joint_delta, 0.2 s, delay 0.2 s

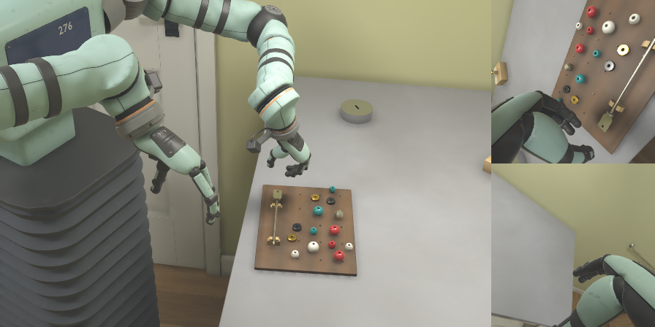R joints 101 67 -79 118 -135 90 -129, 483 -147 308, 0 0 -100, 100 0 0, 81, tips 13 -10 103, 18 89 104, 3 90 105. L joints 55 52 -57 107 109 -140 129, 416 243 93, -52 15 -84, -80 -44 42, 26, tips 13 -20 105, 18 -59 105, 3 -58 105. Torso joints 316. Base. Camera 923 -671 875, -44 67 -60, 84 55 0

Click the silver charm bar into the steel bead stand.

R499501500500500499500500 L474475501479447525470499t500499499i500501500m500501500 B500500500
